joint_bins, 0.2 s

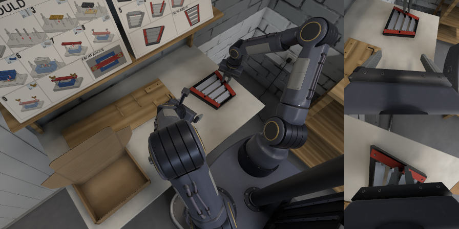R joints 42 33 19 101 -41 46 74, 423 -408 861, 0 0 -100, -95 -31 0, 16. L joints -30 34 -9 116 61 29 65, 399 -74 978, 9 -70 -71, -99 -12 0, 110. Torso joints 527. Base. Camera 146 322 1755, 32 -36 -88, -70 -71 4

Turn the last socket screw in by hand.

143 132 149 128 114 135 51 37 128 128 128 128 129 128 127 255 129 128 128 128
